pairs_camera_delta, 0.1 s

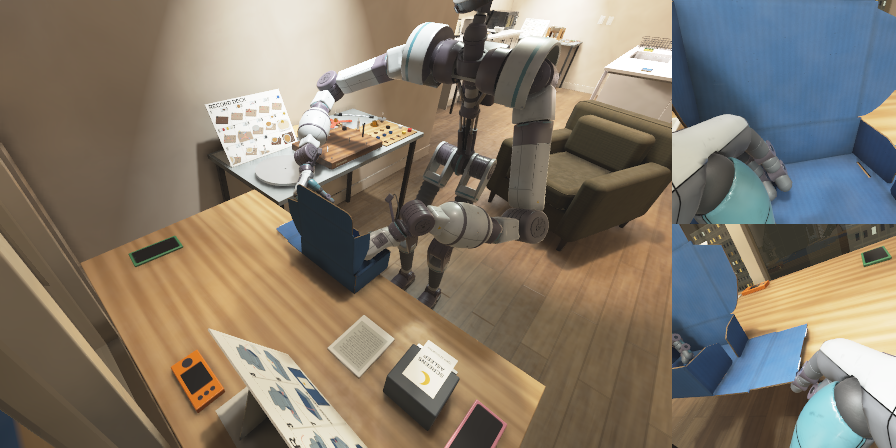R -73 -64 1287, 58 82 -1, -71 49 -51, 86, tips 22 -14 152, 20 130 152, 9 54 93. L 49 109 1037, -45 44 78, 68 -40 62, 40, tips 21 -28 153, 29 -88 155, 6 -88 154. Base. Camera 751, 4 -79 -62

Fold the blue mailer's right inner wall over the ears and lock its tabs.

R: position x=+8 y=-12 z=-25 rotation rx=-0.6 ry=-0.5 rz=+0.6 grip=+1 thumb thumb_x=+0 thumb_y=+0 thumb_z=+0 index index_x=+2 index_y=+0 index_z=+1 middle middle_x=+0 middle_y=+1 middle_z=+0 | L: position x=-2 y=+15 z=+12 rotation rx=+1.8 ry=+1.0 rz=-1.0 grip=+11 thumb thumb_x=+0 thumb_y=+0 thumb_z=+0 index index_x=+0 index_y=+0 index_z=+0 middle middle_x=-4 middle_y=-22 middle_z=+6 | base forward=+0 left=+0 turn_left=+0.0
